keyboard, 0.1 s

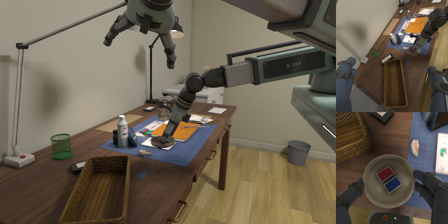R -10 341 821, -42 91 8, 22 1 98, 84, tips 0 -57 145, 12 46 147, -12 43 147. L -61 9 543, -27 60 75, 92 38 2, 126, tips 0 75 145, 12 -74 147, -12 -74 147. Camera 462, 0 27 96, 100 -1 0

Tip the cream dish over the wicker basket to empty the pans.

R> a11 r3 s20 k2 e3 l1 x15
